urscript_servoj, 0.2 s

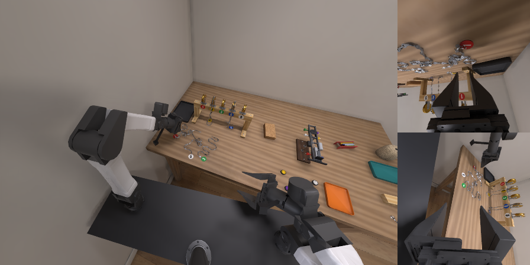R joints 20 -65 169 25 60 113, 210 -119 960, 47 70 -54, 80 -7 60, 75. L joints 2 13 128 -4 71 -20, 474 247 864, 64 -34 -69, 48 88 2, 25. Camera 26 16 1497, 58 13 -81, 22 -98 0
servoj([0.3414, -1.1259, 2.9411, 0.4300, 1.0504, 1.9678]) # right
rq_move(0) # right
servoj([0.0311, 0.2207, 2.2329, -0.0735, 1.2468, -0.3436]) # left
rq_move(171) # left

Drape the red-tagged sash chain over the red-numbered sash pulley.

servoj([0.0072, 0.2647, 2.2382, -0.0784, 1.1642, -0.4485]) # left
rq_move(160) # left
